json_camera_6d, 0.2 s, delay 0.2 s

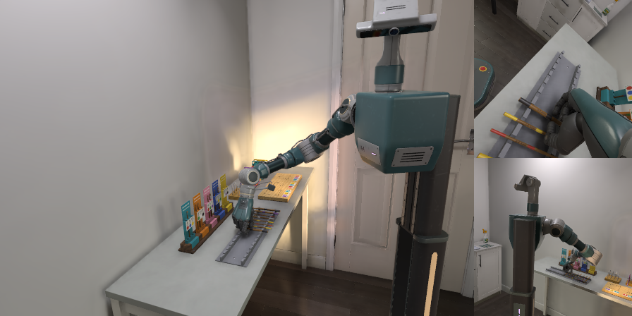R 49 299 1220, 14 88 46, -40 48 -78, 5, tips 18 33 106, 18 62 108, 6 43 74, -10 40 66, -21 39 59. Base. Camera 625, -5 -96 -26
{"arm": {"position": [0.049, 0.299, 1.220], "rotation": [0.904, 0.077, -0.420, -0.404, 0.476, -0.781], "gripper": 0.005, "thumb": [0.018, 0.033, 0.106], "index": [0.018, 0.062, 0.108], "middle": [0.006, 0.043, 0.074], "ring": [-0.010, 0.040, 0.066], "little": [-0.021, 0.039, 0.059]}, "base": [0.000, 0.000, 0.000]}

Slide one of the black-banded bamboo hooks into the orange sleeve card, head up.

{"arm": {"position": [0.049, 0.301, 1.220], "rotation": [0.904, 0.078, -0.420, -0.404, 0.475, -0.782], "gripper": 0.000, "thumb": [0.018, 0.035, 0.106], "index": [0.019, 0.054, 0.108], "middle": [0.006, 0.043, 0.074], "ring": [-0.010, 0.040, 0.066], "little": [-0.022, 0.039, 0.059]}, "base": [0.000, 0.000, 0.000]}
